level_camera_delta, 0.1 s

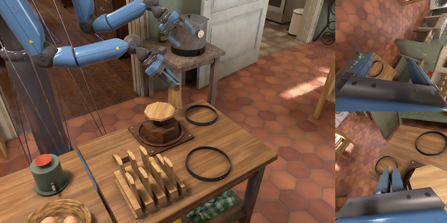R 23 546 978, 72 69 -13, -30 13 -95, 12. L 78 461 1255, 70 71 -9, 67 -70 -26, 94. Base. Camera 743, 0 58 82, 100 1 0

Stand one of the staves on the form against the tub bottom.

R467516493501492500488 L500500499 B500500500
